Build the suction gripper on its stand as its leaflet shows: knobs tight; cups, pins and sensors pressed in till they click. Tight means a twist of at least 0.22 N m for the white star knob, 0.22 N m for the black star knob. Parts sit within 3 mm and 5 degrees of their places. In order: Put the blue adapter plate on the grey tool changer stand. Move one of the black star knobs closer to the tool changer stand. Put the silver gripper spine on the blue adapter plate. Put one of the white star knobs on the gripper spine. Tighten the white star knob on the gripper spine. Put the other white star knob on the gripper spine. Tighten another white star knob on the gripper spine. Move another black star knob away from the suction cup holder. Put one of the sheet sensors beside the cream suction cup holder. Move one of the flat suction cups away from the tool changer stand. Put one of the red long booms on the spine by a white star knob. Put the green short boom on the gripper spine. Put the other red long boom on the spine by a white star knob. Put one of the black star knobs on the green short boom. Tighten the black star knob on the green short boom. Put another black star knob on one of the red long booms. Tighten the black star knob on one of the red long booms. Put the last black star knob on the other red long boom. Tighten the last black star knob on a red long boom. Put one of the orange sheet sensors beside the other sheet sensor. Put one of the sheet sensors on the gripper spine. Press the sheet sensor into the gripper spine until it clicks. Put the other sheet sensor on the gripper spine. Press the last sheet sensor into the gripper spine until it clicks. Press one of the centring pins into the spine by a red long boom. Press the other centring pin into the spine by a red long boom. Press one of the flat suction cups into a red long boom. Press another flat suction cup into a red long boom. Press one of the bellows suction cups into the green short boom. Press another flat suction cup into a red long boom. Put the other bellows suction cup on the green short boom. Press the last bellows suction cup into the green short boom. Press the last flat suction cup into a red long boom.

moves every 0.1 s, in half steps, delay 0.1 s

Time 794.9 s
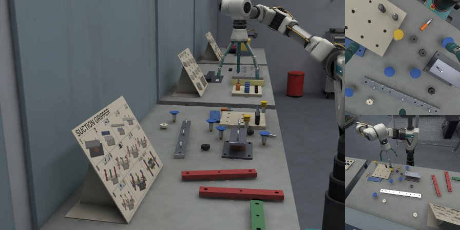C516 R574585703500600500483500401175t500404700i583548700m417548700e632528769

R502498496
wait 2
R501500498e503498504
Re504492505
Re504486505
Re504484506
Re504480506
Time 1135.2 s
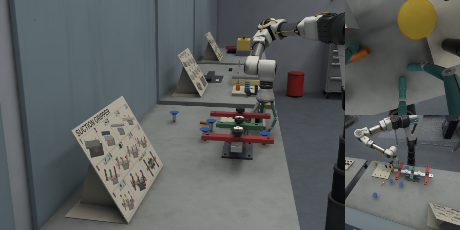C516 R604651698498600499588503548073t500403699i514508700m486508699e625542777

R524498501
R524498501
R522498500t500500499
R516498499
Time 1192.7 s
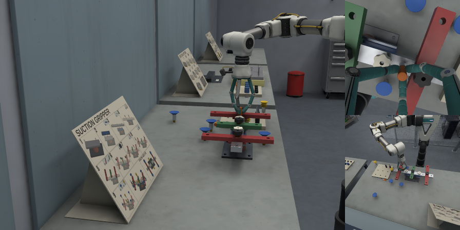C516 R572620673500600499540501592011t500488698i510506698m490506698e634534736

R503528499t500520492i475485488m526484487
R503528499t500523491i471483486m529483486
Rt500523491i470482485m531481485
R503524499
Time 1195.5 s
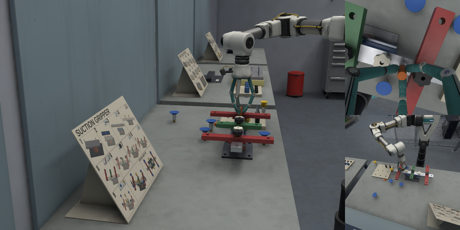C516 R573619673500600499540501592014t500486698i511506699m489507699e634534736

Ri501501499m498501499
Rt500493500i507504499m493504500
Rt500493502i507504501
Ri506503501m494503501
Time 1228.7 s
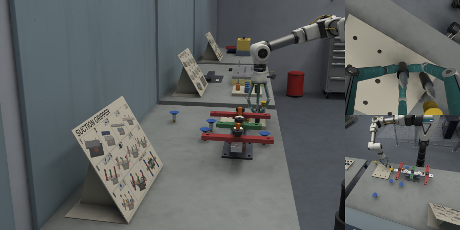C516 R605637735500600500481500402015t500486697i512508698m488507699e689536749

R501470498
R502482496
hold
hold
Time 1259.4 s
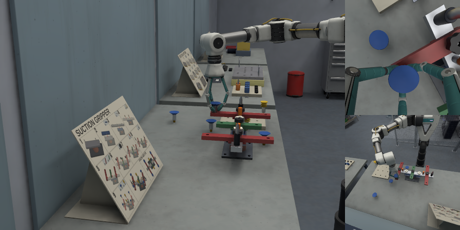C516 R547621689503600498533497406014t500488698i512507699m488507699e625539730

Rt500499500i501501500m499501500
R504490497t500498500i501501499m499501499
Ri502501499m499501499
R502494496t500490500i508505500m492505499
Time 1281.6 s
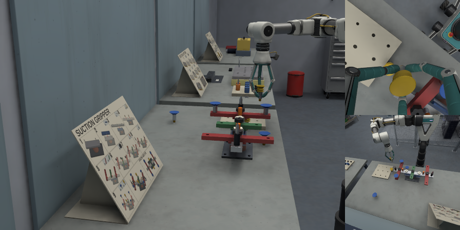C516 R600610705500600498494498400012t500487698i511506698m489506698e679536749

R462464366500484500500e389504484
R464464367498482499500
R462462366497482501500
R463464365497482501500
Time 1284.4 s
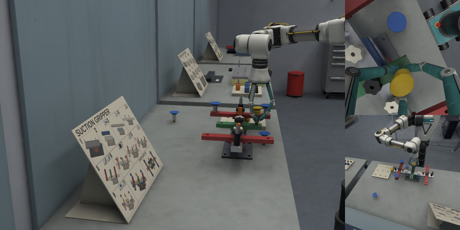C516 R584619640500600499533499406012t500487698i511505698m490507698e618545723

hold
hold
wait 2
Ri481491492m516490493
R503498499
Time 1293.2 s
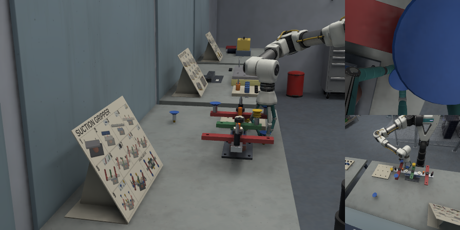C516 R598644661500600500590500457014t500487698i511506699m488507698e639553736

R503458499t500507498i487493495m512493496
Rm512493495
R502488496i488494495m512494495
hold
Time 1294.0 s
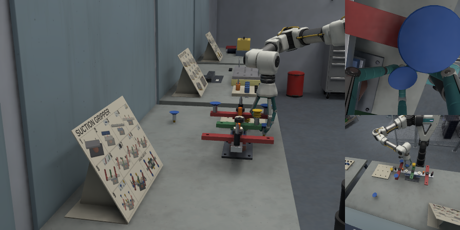C516 R597637661500600500590500457014t500487698i511506698m488506698e639550737

R501396498500512500500
R502372496500516500500
R501358489498518499500e501442507
R497356476498520499500t500508497i487493495m513495495
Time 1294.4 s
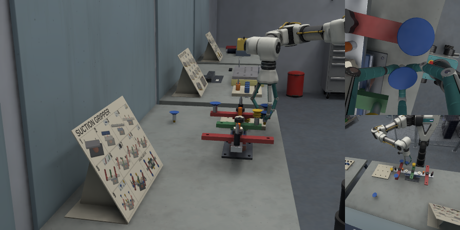C516 R597620661500600500587500451013t500487698i511506698m488506698e640545738

R491372448498522499500t500510496i485492493m515494494
R483394415499524497500t500512496i483491493m517492493
R475430386499522497500i481490492m518491493
R471462367499522497500t500506498i487494495m512494495
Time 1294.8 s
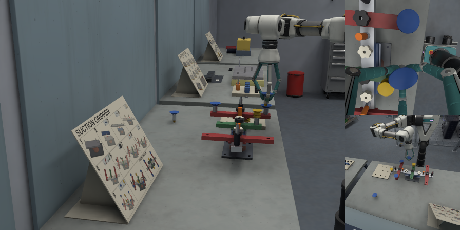C516 R595600652500600498580499440013t500488698i511506698m489507698e633536735

R470486357498520499500e386492402
R469500354498520499500e396496400
R469504354498518499500m512495496e404496393
R470508357498518499500
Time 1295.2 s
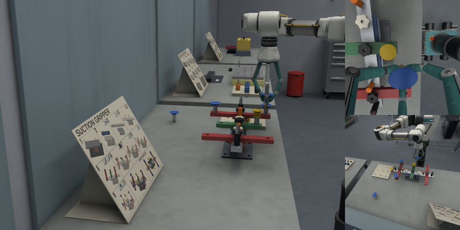C516 R590597629501600498572498431013t500487698i511506698m489507698e612534718

R471518362497518501500
R473528372496520500500
R479548395496520500500
R484564420497518501500t500508497i486492494m515493494
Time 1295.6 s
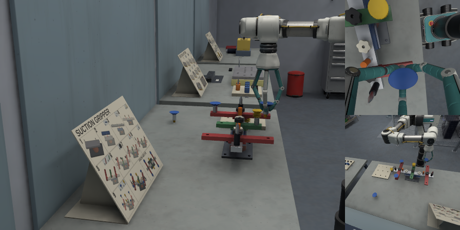C516 R585601606502600497564496423013t500487698i511506698m488507698e598535698

R491572451497514501500t500510497i484491493m517492493
R497564474497512501500t500508497i486492494m514493494
R501544489t500506498i487494495m512495495
R502520496
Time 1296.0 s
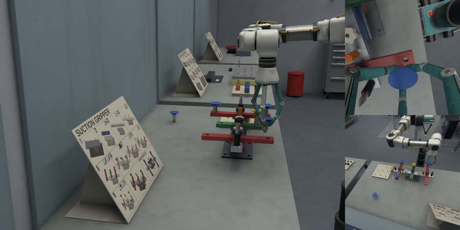C516 R583612598502600495557495418013t500487698i511506698m489507698e594541689

hold
hold
hold
R514504503502500496500
R524510506503500495500
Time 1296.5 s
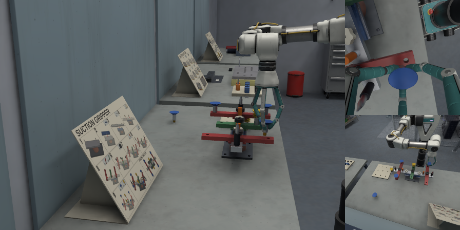C516 R583614598502600495557495418013t500487698i511506698m489507698e594543689

R524512506
R515510501
R505510498
R502510496
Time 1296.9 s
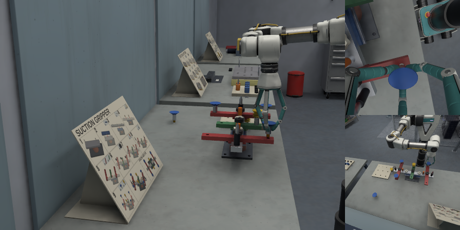C516 R586616599504600496557494418013t500487698i511506698m489507698e595544690

R501510498
R501510498
hold
hold
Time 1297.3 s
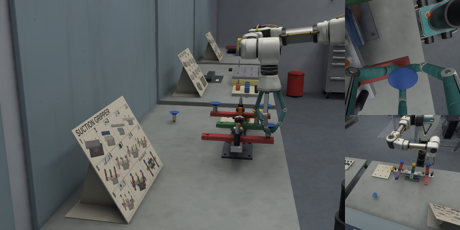C516 R586618599504600496557494418013t500487698i511506698m489507698e595545690

hold
hold
R504506497t500511496i480491491m518490492
R504516497t500513496i478489490m521488491
R504522497t500514496
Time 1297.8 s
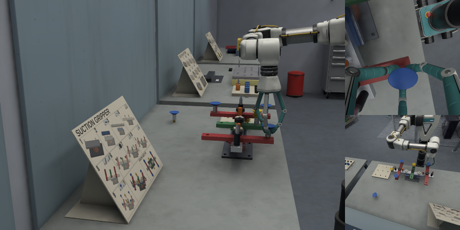C516 R586619599504600496557494418013t500487698i510506698m489507698e595546690

R501524498
R501528498t500515495i477488490m523487490
R501532498t500518494i474486488m527485488
R501532498501500498500t500522491i472483486m529483486
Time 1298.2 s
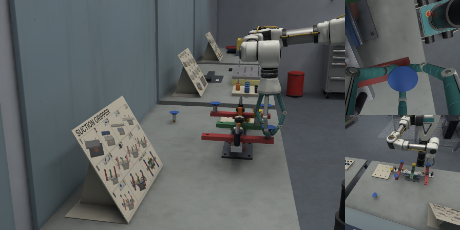C516 R586621599504600495557494418013t500487698i510506697m488507698e595547690

Rt500524490i470483485m530482485
hold
Rt500523491
hold
hold
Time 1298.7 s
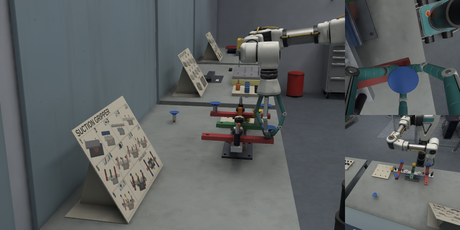C516 R586621599504600495557494418013t500488697i510506697m489508697e595547690

R503514499
R503502499
R503494499
R503488499
R503486499
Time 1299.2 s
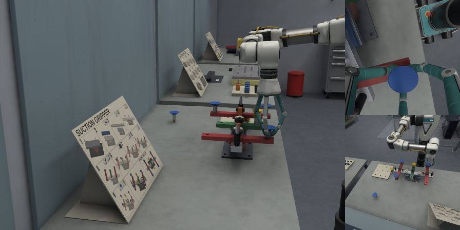C516 R586621599504600496557494418013t500487697i510507697m488508698e595547690

hold
hold
hold
Rt500512496i484491493m516490493
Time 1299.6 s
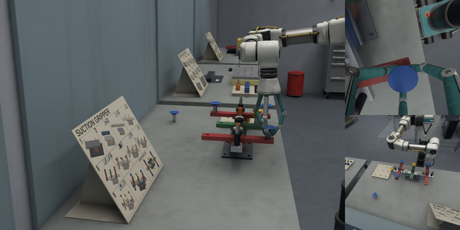C516 R586621599505600496557494418013t500487697i510507698m488508698e595547690

R501488498t500500499i500499500m501500500
R501486498t500499500i501500500m499500500
Rt500498500i501501500m499501500
R502492496t500498500i501501499m499500499
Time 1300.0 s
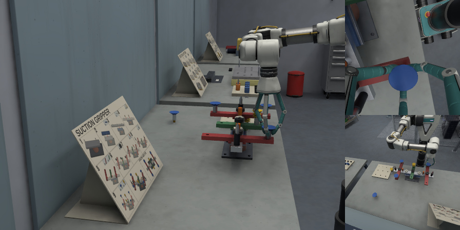C516 R586619599504600496557494418018t500485697i513507699m486510699e595546690

R502494496i501501499m499501499
Rt500490501i510505500m492504500
Rt500481501i516509501m486507501
Rt500477501i517510501m484508501
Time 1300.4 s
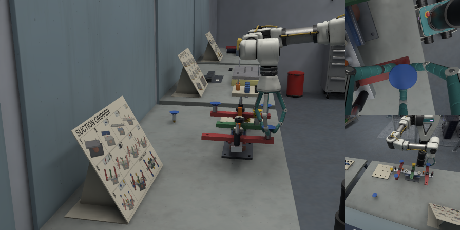C516 R586618599504600496557494418031t500478698i518511698m481512698e595546690

Rt500488501i511506501
Rt500497501
hold
R503484499
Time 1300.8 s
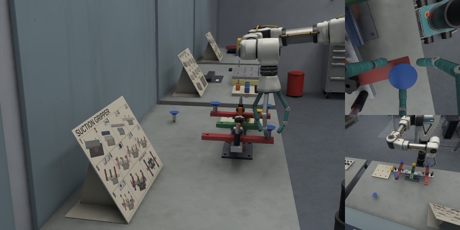C516 R586618599504600496557494418062t500462699i532519699m468519699e595546690

R503458499t500501500
R501428507500498500500
R503408521500494500500
R502412553502488501500
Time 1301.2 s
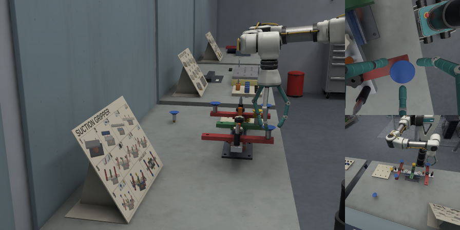C516 R586611600504600496557494418062t500463700i532519699m468519699e595543690

R506436590501486503500
R506464620501484503500
R507484636502486501500
R505490640502486501500
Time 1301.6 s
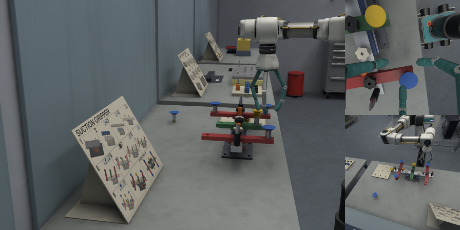C516 R587601615503600496563495423062t500463700i532519699m468519699e600537702

R505494640502486501500
R505494640502486501500e601492605
R505496640502486501500e608490600
R505496640504486502500
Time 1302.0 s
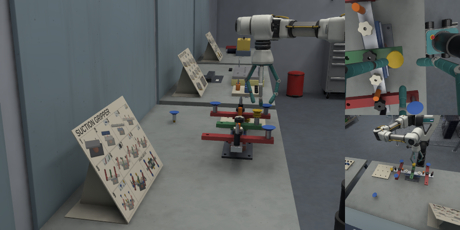C516 R587600639503600496569496428062t500463700i532519699m468519699e615536721

R503494639504486502500
R505494640504486502500
R503494639502486501500
R505496640502486501500
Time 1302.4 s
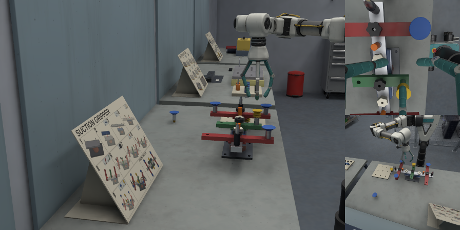C516 R587600663502600498575497434062t500463700i532519699m468519699e634535736

R505496640502486501500
R505496640504486502500
R506498638504486502500e601492531
R505512631504484502500e591494524
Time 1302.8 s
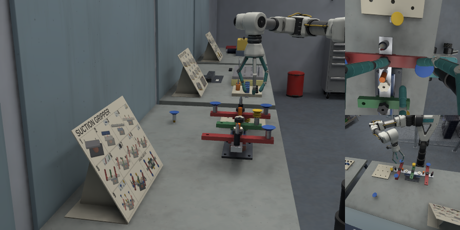C516 R588600687501600498580498441062t500463700i532519699m468519699e652535744

R505534622504484502500
R505562601504484502500
R504586576504484502500
R503602547502484501500
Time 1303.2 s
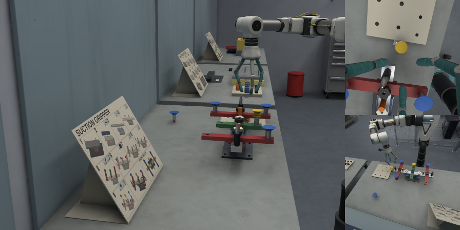C516 R588606707501600499586499448062t500463700i532519699m468519699e666535748

R502610523502486501500
R501602507502488501500
R503586499501490503500
R502560496
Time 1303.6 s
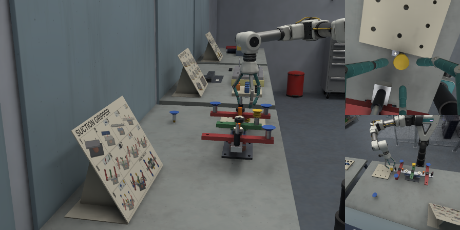C516 R588624712501600500589499455062t500463700i532519699m468519699e668539748

hold
hold
R502500496502500501500
R504498497
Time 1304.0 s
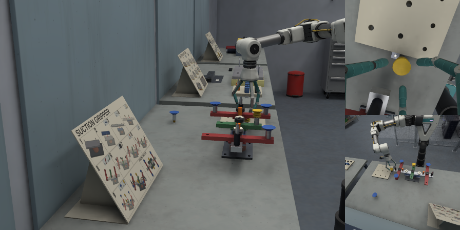C516 R588630712500600500590500457062t500463700i532519699m468519699e668541748

hold
R501502498t500503500i498499500m502498500
R499520497t500506499i493496499m507496499
R498540499t500520495i476486493m524486493
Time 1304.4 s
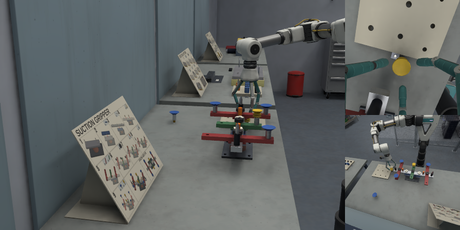C516 R588631712500600501590501457059t500464700i531518699m469518699e668541748

R498556499t500505499i495497499m505497499
R500560500t500494502i507504502m493504502
R503562499t500487503i516509505m484509505e490512497
R503568499i515508505m486507505
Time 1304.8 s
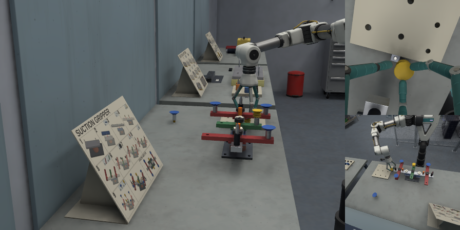C516 R588638712500600501590500457047t500468699i526515698m475515698e667543747

R496540498t500499500i505503502m497502501
Ri500500501m501500500
R502502496i497498499m502499499
Ri495497499
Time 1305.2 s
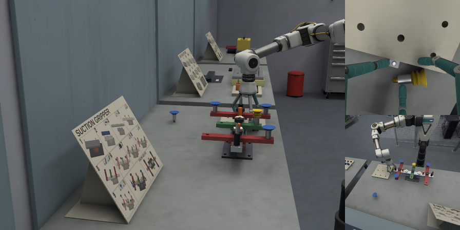C516 R588646712500600501590500457060t500465699i534520701m470518700e665545747

hold
hold
hold
hold
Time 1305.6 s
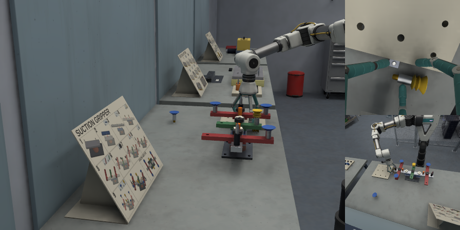C516 R588646712500600501590500457056t500466699i530517700m470517699e665545747

hold
hold
hold
hold
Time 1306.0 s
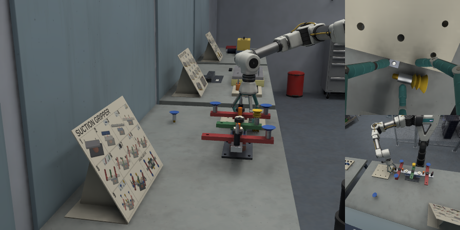C516 R588646712500600501590500457056t500466699i530517700m470517699e665545747

hold
hold
R504476497t500504500i496498500m503498500
R504454497t500505500i495497500m504497500
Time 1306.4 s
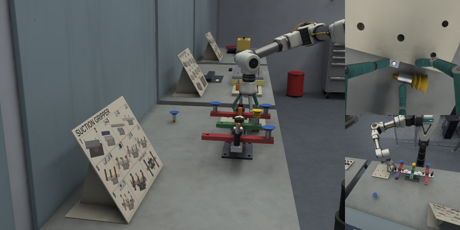C516 R588646712500600501590500457056t500466699i530517700m470517699e665545747

R501428498t500505500i495497500
R502416496500494500500t500505500i495497500m504498500
R505408491502468501500t500505500m504498500
R509408487504440502500t500504499i494497498m505497499
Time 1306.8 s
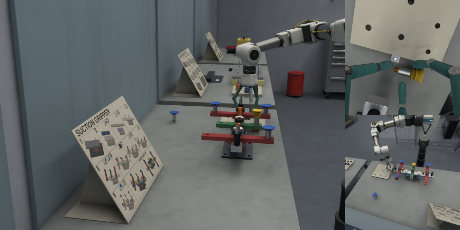C516 R588635712499600501591501459042t500473699i523513700m475514699e667542747

R513422484505416503500t500518495i477487492m522487493
R515442483505404503500t500504499i495497499m504498499
R514460480507398504500t500496502i506503502m496502502
R516470481507396504500m488507504
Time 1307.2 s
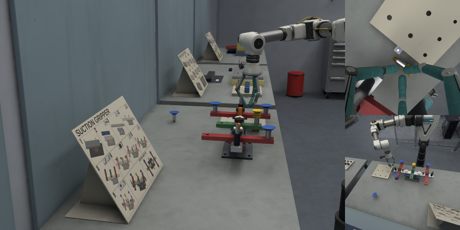C516 R589623710497600503600503505016t500483697i510506696m487507696e670539748

R514478480510396503500
R514488480510396503500t500499500e517490502
R514508482511400501500e513490502
R514532482511408501500e513496502
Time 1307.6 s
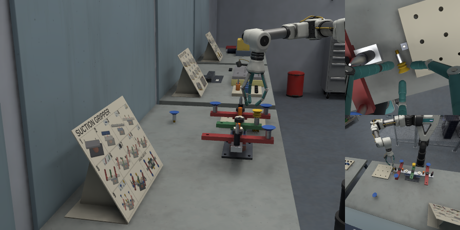C516 R591620707493600505580503560037t500475700i521512699m478512699e673538748

R511564488507436499500e506510501
R506588492504464500500
R505590496
R502576496
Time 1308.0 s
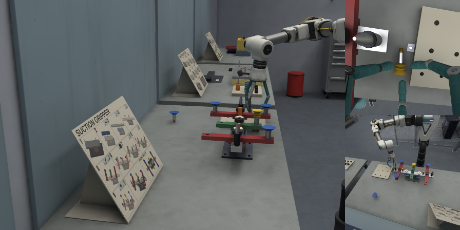C516 R593631706491599506554500584037t500475700i521512699m478512699e672539748

R502546496
hold
hold
hold
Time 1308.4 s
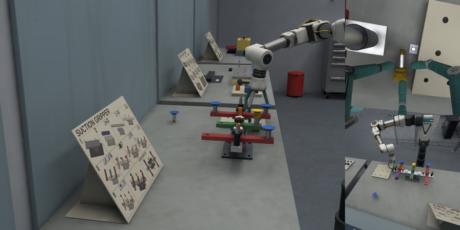C516 R593639706491599506553500585037t500475700i521512699m478512699e671541748

hold
Rm480512500
hold
Rm483510500
hold
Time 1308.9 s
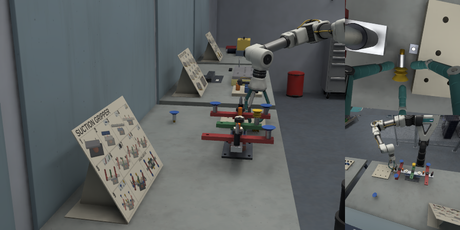C516 R593639706491599506553500585048t500475700i521512699m464521700e671542748

hold
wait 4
R499514497500498500500
R498532499499496502500
R498544499
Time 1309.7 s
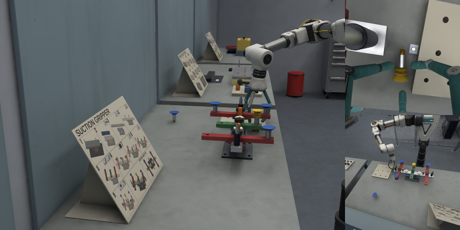C516 R592639706490599506553500585052t500475700i521512699m458524700e671542748

R498544499499496502500
R499540497
R502534496
R502522496
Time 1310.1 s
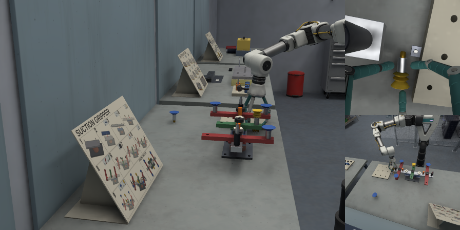C516 R592647706490599505551501586052t500475700i521512699m458524700e669544748

hold
R501502498
hold
hold
